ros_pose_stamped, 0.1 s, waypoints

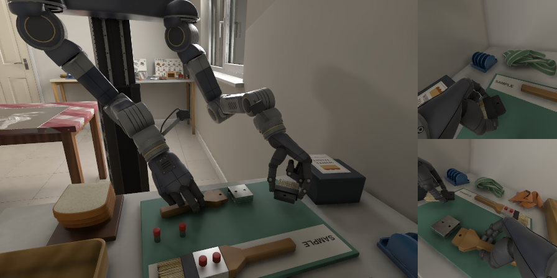R 505 22 27, 4 41 -91, 99 -10 0, 17, tips 16 30 124, 24 62 125, 6 62 124, -10 43 56, -22 42 51. L 618 209 57, 22 -37 -90, -86 -51 0, 32, tips 15 -14 124, 15 -76 125, 6 -45 63, -10 -42 56, -22 -41 51. Base. Camera 909 -197 355, -79 50 -35, 53 85 1
right_pose: {position: {x: 0.5051, y: 0.0220, z: 0.0274}, orientation: {x: -0.727, y: -0.655, z: -0.154, w: 0.140}}
right_gripper: {position: 0.0168}
right_thumb: {thumb_x: 0.0157, thumb_y: 0.0299, thumb_z: 0.1239}
right_index: {index_x: 0.0237, index_y: 0.0617, index_z: 0.1251}
right_middle: {middle_x: 0.0065, middle_y: 0.0618, middle_z: 0.1245}
right_ring: {ring_x: -0.0103, ring_y: 0.0428, ring_z: 0.0561}
right_little: {little_x: -0.0220, little_y: 0.0416, little_z: 0.0507}
left_pose: {position: {x: 0.6183, y: 0.2089, z: 0.0571}, orientation: {x: 0.847, y: -0.482, z: 0.195, w: 0.109}}
left_gripper: {position: 0.0317}
left_thumb: {thumb_x: 0.0150, thumb_y: -0.0136, thumb_z: 0.1244}
left_index: {index_x: 0.0153, index_y: -0.0758, index_z: 0.1253}
left_middle: {middle_x: 0.0061, middle_y: -0.0449, middle_z: 0.0627}
left_ring: {ring_x: -0.0100, ring_y: -0.0423, ring_z: 0.0561}
left_little: {little_x: -0.0217, little_y: -0.0412, little_z: 0.0510}
base: {forward: 0.0000, left: 0.0000, turn_left: 0.000}

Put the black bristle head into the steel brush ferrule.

right_pose: {position: {x: 0.5049, y: 0.0229, z: 0.0255}, orientation: {x: -0.727, y: -0.655, z: -0.153, w: 0.141}}
right_gripper: {position: 0.0026}
right_thumb: {thumb_x: 0.0172, thumb_y: 0.0481, thumb_z: 0.1182}
right_index: {index_x: 0.0221, index_y: 0.0530, index_z: 0.1223}
right_middle: {middle_x: 0.0062, middle_y: 0.0545, middle_z: 0.1217}
right_ring: {ring_x: -0.0106, ring_y: 0.0423, ring_z: 0.0558}
right_little: {little_x: -0.0217, little_y: 0.0415, little_z: 0.0506}
left_pose: {position: {x: 0.6058, y: 0.2118, z: 0.0571}, orientation: {x: 0.811, y: -0.541, z: 0.186, w: 0.124}}
left_gripper: {position: 0.0158}
left_thumb: {thumb_x: 0.0160, thumb_y: -0.0352, thumb_z: 0.1209}
left_index: {index_x: 0.0175, index_y: -0.0556, index_z: 0.1212}
left_middle: {middle_x: 0.0061, middle_y: -0.0446, middle_z: 0.0626}
left_ring: {ring_x: -0.0102, ring_y: -0.0424, ring_z: 0.0560}
left_little: {little_x: -0.0211, little_y: -0.0406, little_z: 0.0513}
base: {forward: 0.0003, left: 0.0000, turn_left: 0.000}
